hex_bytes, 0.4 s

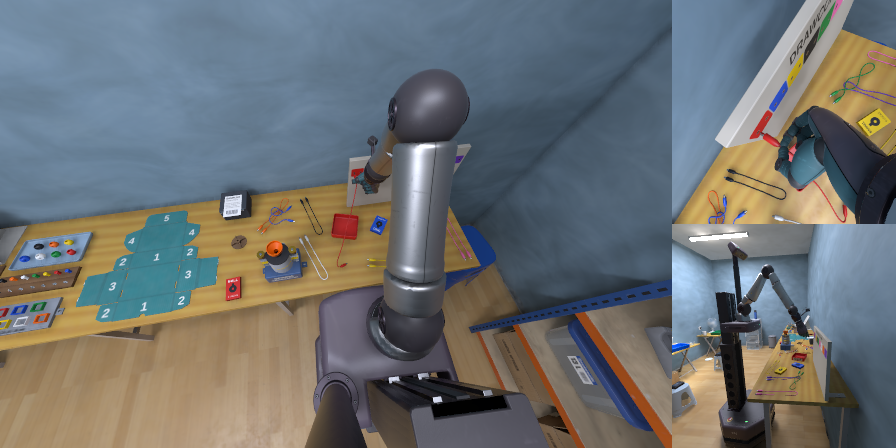R 80 678 593, -65 71 29, 76 55 35, 0, tips 18 37 106, 19 49 108, 6 45 61, -10 44 55, -22 43 50. Base. Camera 901, 0 86 51, 100 0 0

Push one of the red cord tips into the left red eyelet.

89181F8377DF80D859FFF80182F7DC7FF7E87DD8008008008008008007FA7F37FC800800800
